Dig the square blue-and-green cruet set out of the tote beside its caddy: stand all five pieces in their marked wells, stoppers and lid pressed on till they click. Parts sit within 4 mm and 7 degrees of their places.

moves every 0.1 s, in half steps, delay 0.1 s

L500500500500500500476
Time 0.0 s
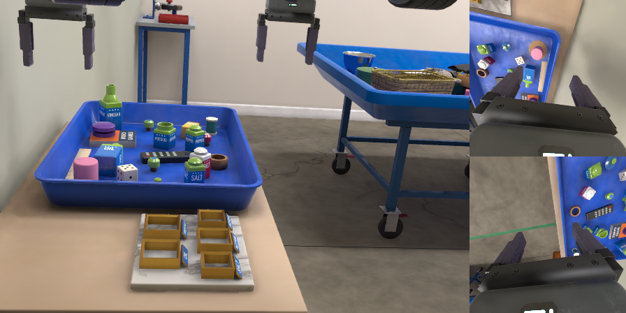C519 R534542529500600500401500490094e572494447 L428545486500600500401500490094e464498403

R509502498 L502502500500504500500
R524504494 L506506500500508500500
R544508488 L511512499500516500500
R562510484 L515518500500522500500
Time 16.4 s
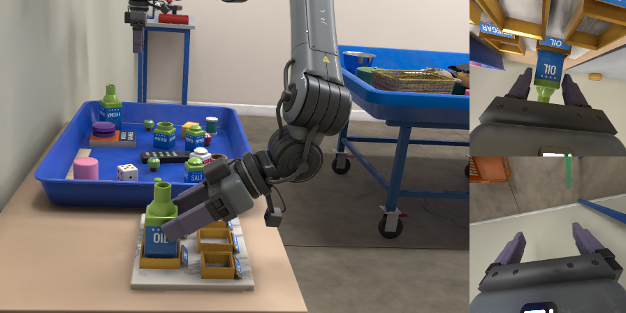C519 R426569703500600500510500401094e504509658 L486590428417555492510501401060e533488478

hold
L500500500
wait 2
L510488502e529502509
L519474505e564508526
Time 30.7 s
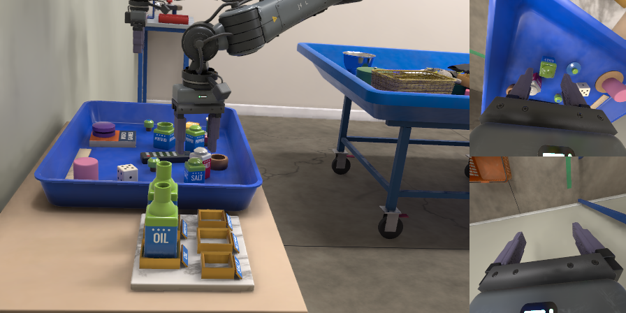C519 R426569703500600500510500401094e504509658 L491586501500600500407500464057e562498541

hold
L500516498
L500532498
L502544500
L500548500500500500460e496504476
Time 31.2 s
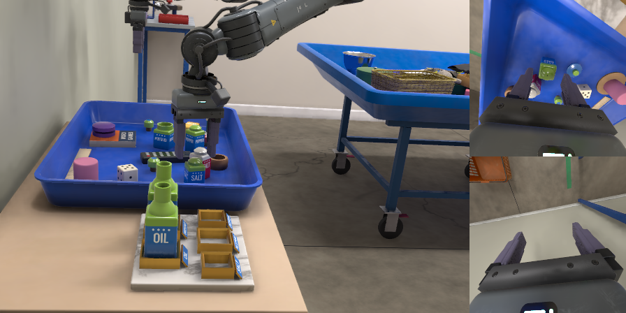C519 R426569703500600500510500401094e504509658 L491588501500600500407500464057e562499539

L500540500500500500460
L500528502500500500460
L500514500
L500504498500500500460
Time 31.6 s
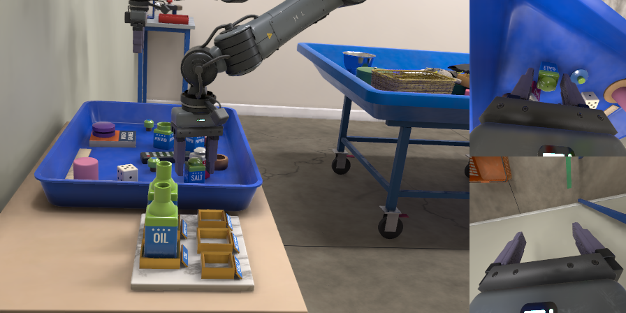C519 R426569703500600500510500401094e504509658 L491598501500600500407500464047e561499534

L500500500500500500465
hold
hold
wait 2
L500484500
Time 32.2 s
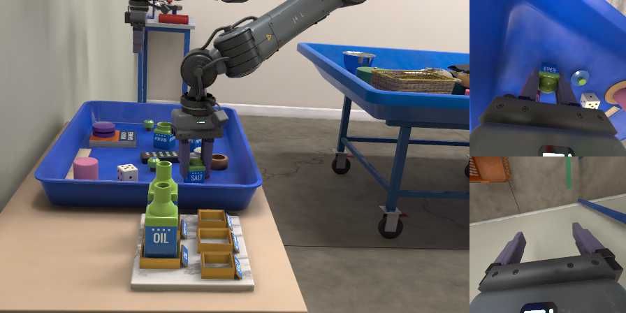C519 R426569703500600500510500401094e504509658 L491599501500600500407500464034e561499534

L500464498
L503442488500502500500
L502426474
L507428446500504500500
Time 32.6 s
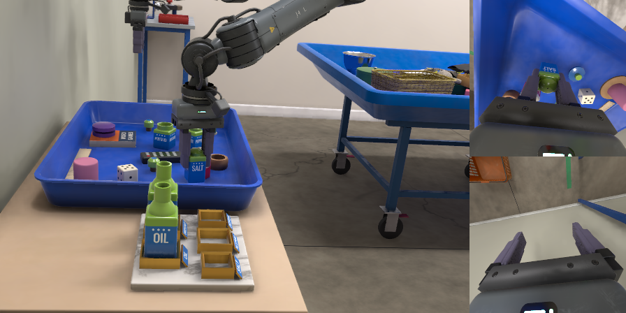C519 R426569703500600500510500401094e504509658 L491593501500600500407500464034e562499538

L513440423500508500500
L519460406500510500500
L519478398500510498500e399532485
L518492395500510498500e417526453
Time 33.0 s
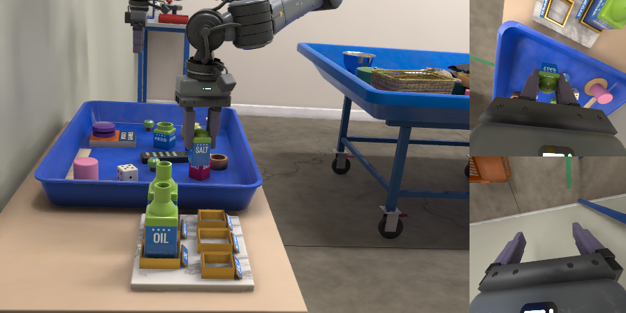C519 R426569703500600500510500401094e504509658 L494578485499600500405499470034e547504546

L516500395500510500500
L521502390500510500500
L519502391500510500500
L516504393498510500500
